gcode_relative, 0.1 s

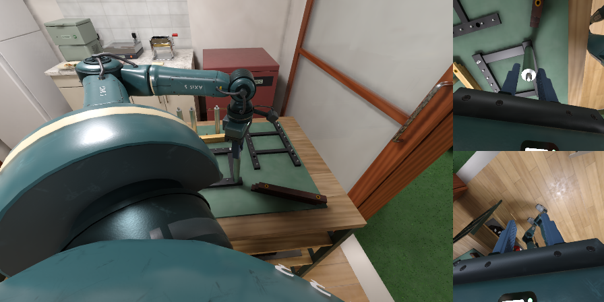R 388 -391 322, 0 1 -100, -73 -68 0, 46. L 327 397 177, 0 0 -100, -81 -59 0, 31. Base. Head 57 43. Camera 74 70 559, 40 62 -68, 84 -54 0

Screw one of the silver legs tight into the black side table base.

T2 G91 G1 X0.0 Y0.0 Z0.0 A0.0 B0.0 C11.8 S30.9
